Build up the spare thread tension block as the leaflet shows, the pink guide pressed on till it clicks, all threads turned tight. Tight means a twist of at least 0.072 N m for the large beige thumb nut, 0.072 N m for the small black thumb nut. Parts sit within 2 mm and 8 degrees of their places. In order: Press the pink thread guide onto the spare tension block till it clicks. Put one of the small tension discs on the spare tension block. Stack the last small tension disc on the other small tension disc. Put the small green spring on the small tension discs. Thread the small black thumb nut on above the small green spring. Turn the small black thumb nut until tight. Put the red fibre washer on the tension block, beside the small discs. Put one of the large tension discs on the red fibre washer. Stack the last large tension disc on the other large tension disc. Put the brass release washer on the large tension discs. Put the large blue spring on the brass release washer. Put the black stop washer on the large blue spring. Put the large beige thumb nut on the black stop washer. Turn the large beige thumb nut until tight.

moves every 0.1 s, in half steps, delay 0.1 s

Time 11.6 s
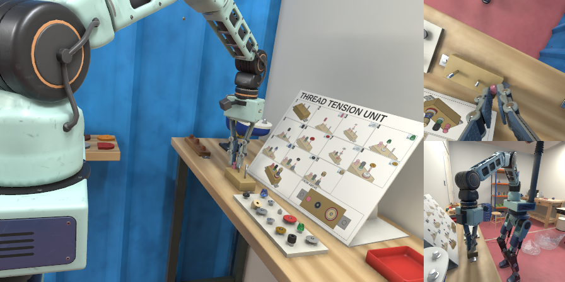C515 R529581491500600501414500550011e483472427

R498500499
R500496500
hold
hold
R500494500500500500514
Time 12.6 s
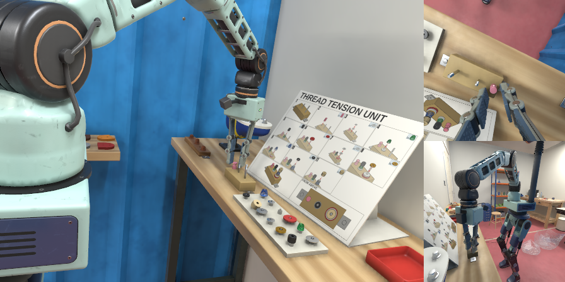C515 R529579491500600500414500550025e483470426

R504442486502522501500
R513454465507558504500
R521472449510582507500e488446471
R525482440511592509500
R523492439510594511500
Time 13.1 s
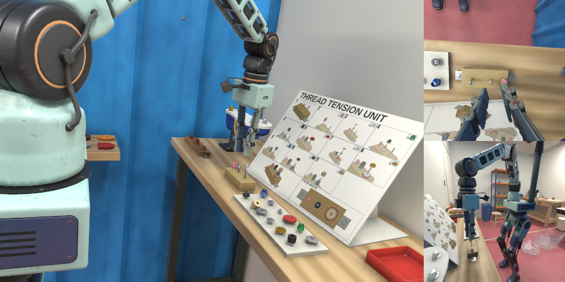C515 R533568481498600508454492588025e480457419

R527498437508596513500
R527498437510596514500
R527500437509594515500
R527502437508592517500
R526504438510592518500e501482479
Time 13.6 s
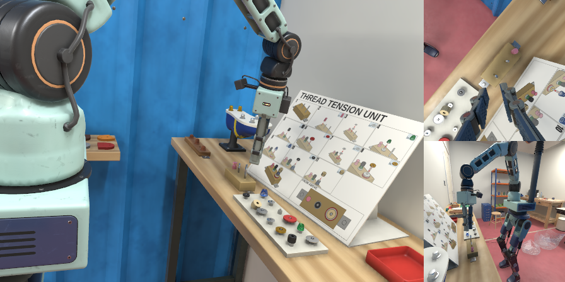C515 R541568462498598520551484584025e481448410

R524508437510594521500e503484481
R524512437509594523500
R526520443511592524500
R522532448511590527500
R516540458507572522500
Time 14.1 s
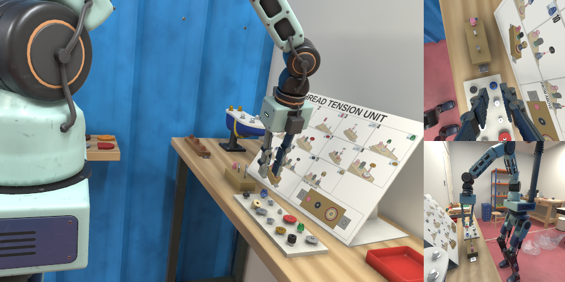C515 R546573447499595531598495518025e485446405

R509542479504540512500
R502534494501516506500
R501516498500504500500
R500502500
hold
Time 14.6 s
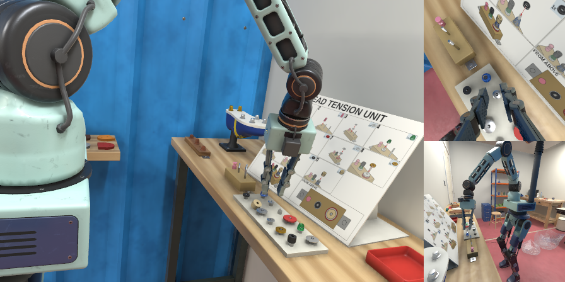C515 R547579444500594533600500499025e488448406

hold
R501518498
R504534498
R504530498
R500516500
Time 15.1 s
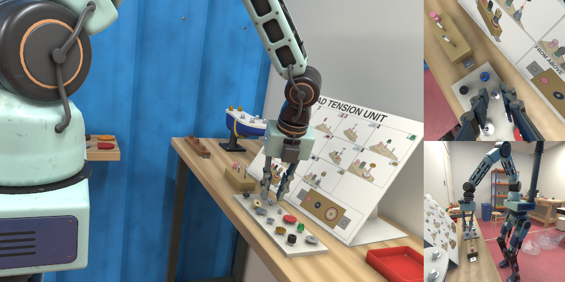C515 R548584444500594533600500499025e491451407

hold
hold
hold
R500500500500500500475
hold
hold
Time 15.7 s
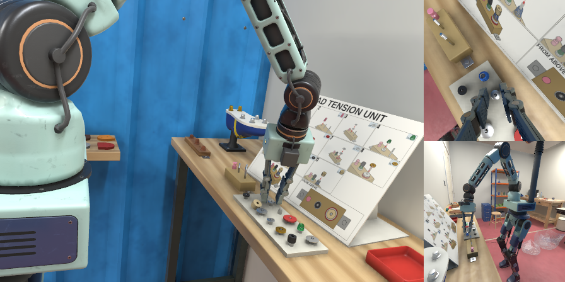C515 R548585444500594533600500499017e491451407

hold
hold
hold
R500484500
R500458500500502500500e475480498
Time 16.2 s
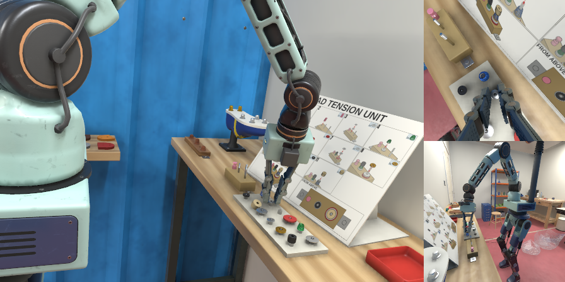C515 R548584444501594533600500499016e491451406

R493436514
R478428541499502502500
R468440567
R460462586
R458484597500498500500
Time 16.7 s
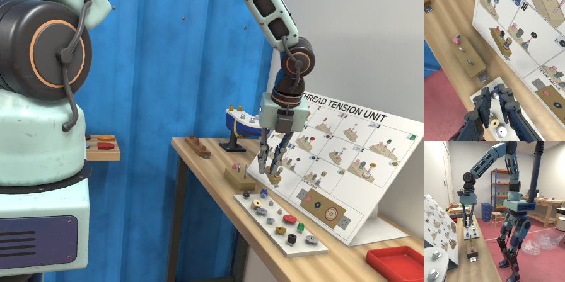C515 R542568457501595533600500498016e478445408

R457498599
R458506594
R460512586503498499500
R472520565
R486530536e495528526
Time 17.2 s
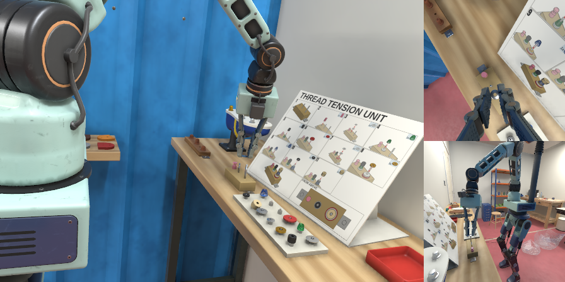C515 R531570481500595532600500499016e472452418

R496528514
hold
R501502498500500500500
hold
hold
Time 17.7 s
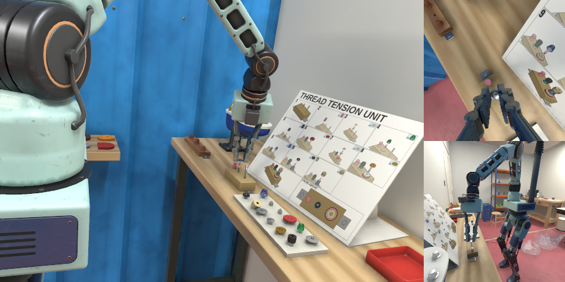C515 R531574483500594533600500499016e472454420

R499502497
R499504497
R501512498
R500518500
R500514500
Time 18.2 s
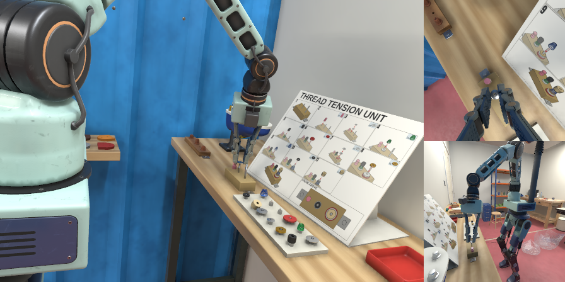C515 R531576482500594533600500499016e473455421

hold
hold
hold
R500510500
R500520500
R500526500
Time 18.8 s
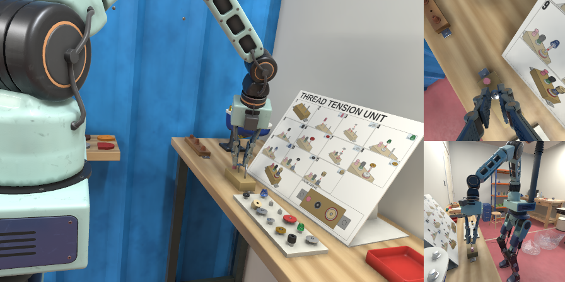C515 R531578482500594533600500499016e474457421

R500522500
R500512500
R500504500
hold
hold
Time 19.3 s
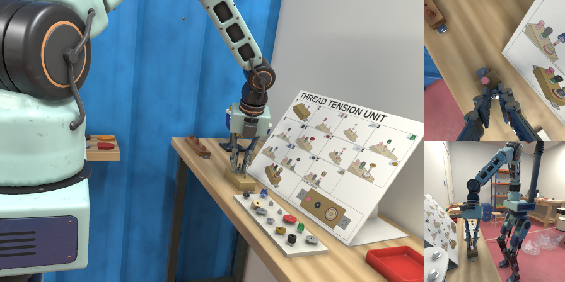C515 R531582482500594533600500499016e475458422

R500502500500500500510
R500502500500500500509
hold
hold
R500488500
R500464500
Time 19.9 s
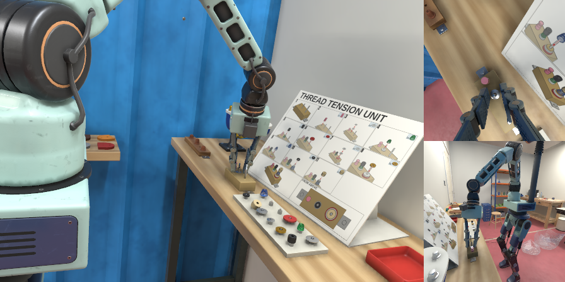C515 R531582482500594533600500499025e474458422

R501438491
R503428473500502500500
R511436450499506502500
R516458424499510502500
R520478408498512499500
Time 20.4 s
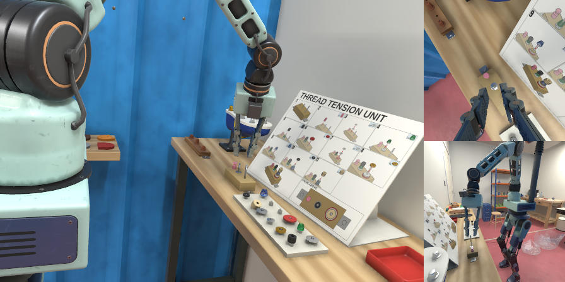C515 R533565472502594533600500495025e471446412

R520488403498514499500e499466461
R521496402499514502500e504472464
R520500403499514502500
R522502404497516501500
R522506404497518501500
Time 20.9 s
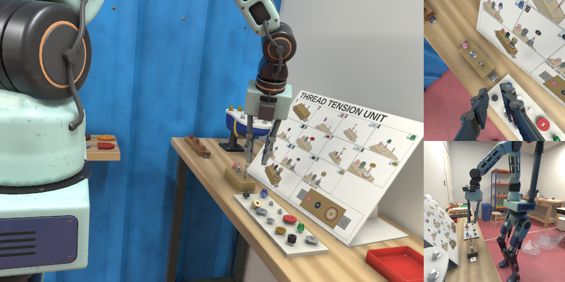C515 R538564447506594532598500483025e473437401

R522516404497518501500
R520526408499516502500
R517538420500514500500
R513550439498512499500
R508554462497508501500
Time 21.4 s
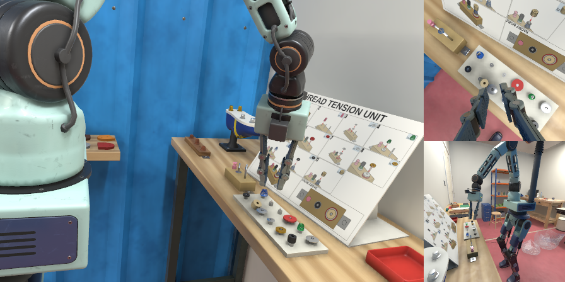C515 R542570423510595531595500468025e481436395

R503548485
R501532496
hold
R500502500
hold
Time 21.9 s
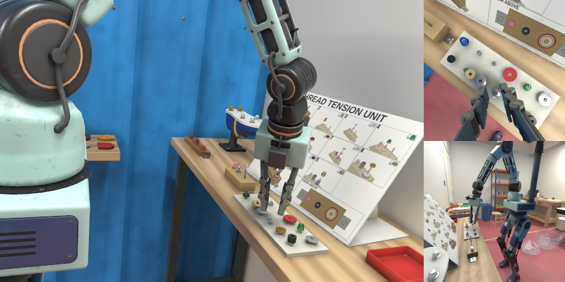C515 R543579420511595530594500466025e486440396

hold
R500518500
R502534501e519520515
R502530501e515518514
R500516500
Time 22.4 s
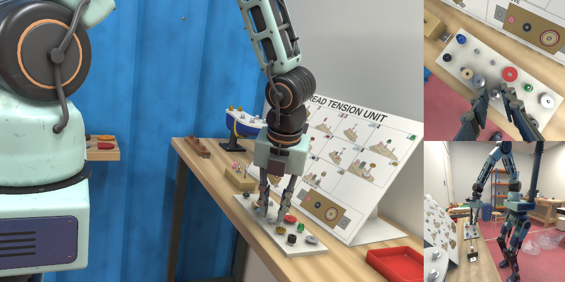C515 R543584420510595530594500466025e488443399

R500504500
hold
hold
hold
R500500500500502500475
hold
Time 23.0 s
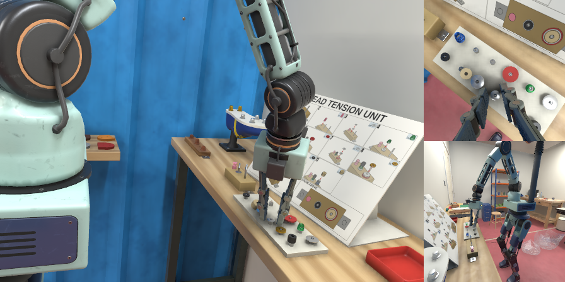C515 R543585420511595530594500465020e489443399

hold
hold
hold
hold
R498484499
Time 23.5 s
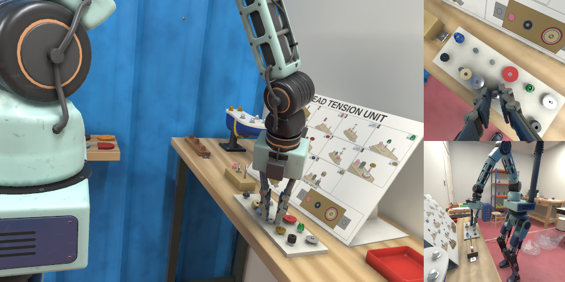C515 R543585420511595530594500465017e489443399

R498456499
R496432514500496500500
R492420538500492500500
R486428565500488500500
R482448586500484500500
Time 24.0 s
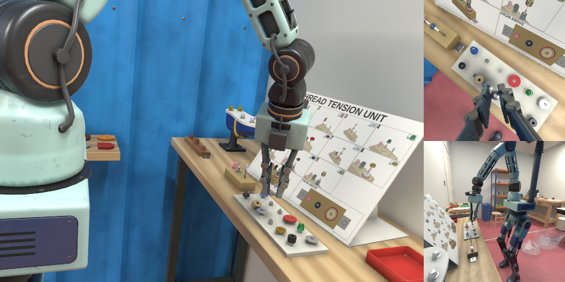C515 R542568428510595531595500470017e477435396

R479470601500480500500
R478484607500480500500e477518542
R478492607500482500500
R477498609502484501500
R478504607503484499500
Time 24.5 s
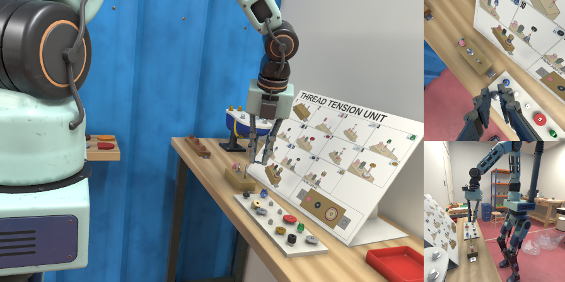C515 R535564460503595531599500489017e471441407

R477508609503484499500
R479516598501486498500
R482530586501488498500
R488538562
R494540532503498499500
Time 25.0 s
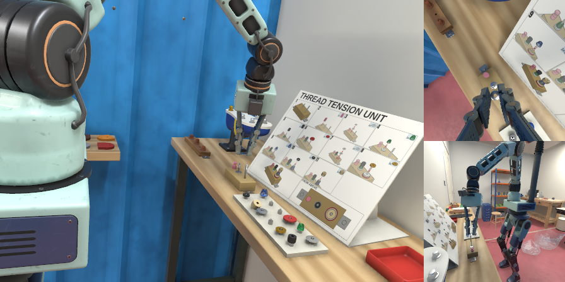C515 R531570482501595531600500499017e471452419

R498530511
R502514501502500501500
hold
hold
hold
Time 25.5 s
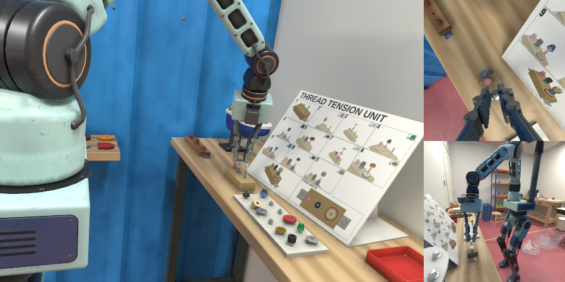C515 R531574483500595532600500499017e473454420

hold
R501502498
R501504498
R500514500
R500520500
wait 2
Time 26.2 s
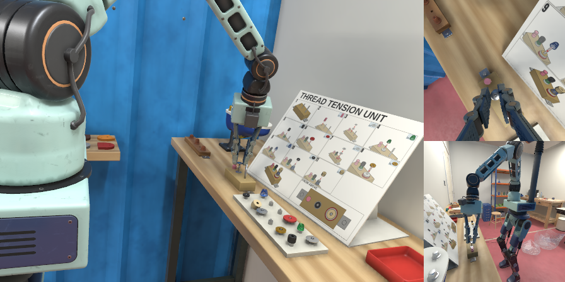C515 R531577483500595532600500499017e474456421

R500500500
hold
hold
hold
R500510500
R500520500e499512509
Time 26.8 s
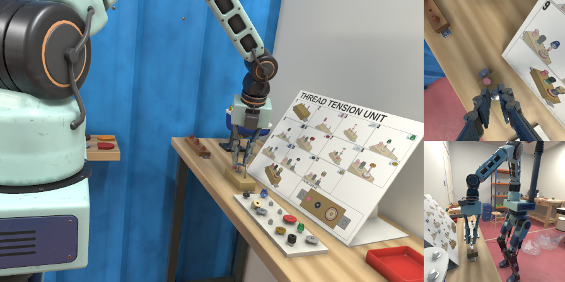C515 R531578483500595532600500499017e474456421

R500524500
R500520500
hold
R500504500
hold
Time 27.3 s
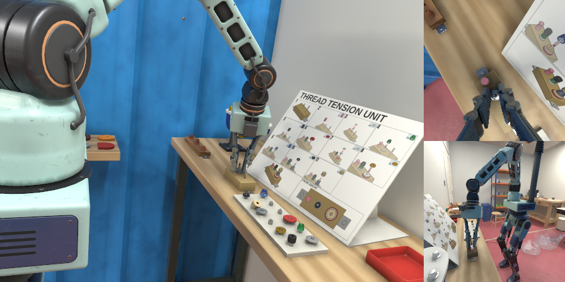C515 R531582483500595532600500499017e474459422

hold
R500500500500500500510
R500500500500500500507
hold
R500500500
R500494500
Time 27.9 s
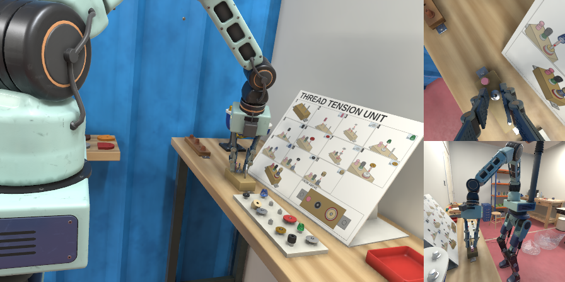C515 R531582483500595532600500499024e474459422

R500470500
R501444496
R509430475
R521430449500502500500
R532450423500506500500
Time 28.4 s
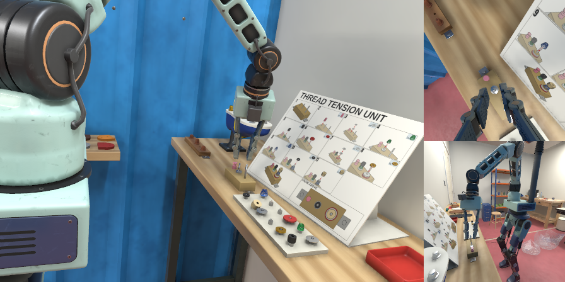C515 R533568477501595532600500498024e472450416

R537474407500508500500
R541490400499508502500
R544496400499510502500e520478465
R542498399498512499500e518482469
R541500398498512499500e520484465
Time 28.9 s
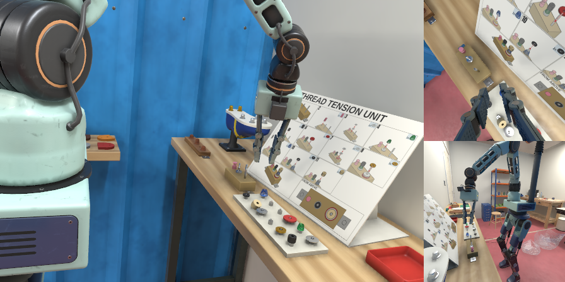C515 R544564450504595532599500489024e477441404

R541504398500512500500e526488467
R543508397500514500500
R540516402499514502500
R537526407499514502500
R533544421498510499500
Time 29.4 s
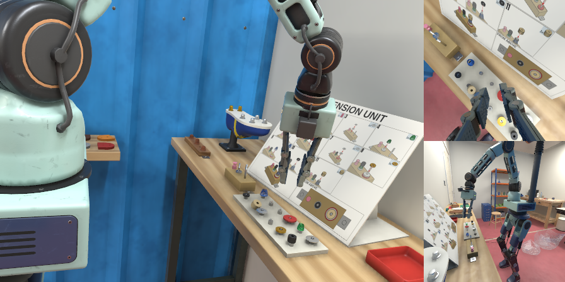C515 R555567422507595532597501477024e486439396

R524556442498506499500
R515554469
R505544489500502500500
R501524498
R500508500
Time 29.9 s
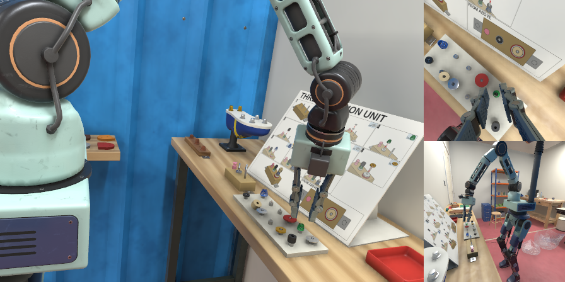C515 R558579414508595531596500473024e495445395

hold
hold
R500516500
R499532502
R501530503
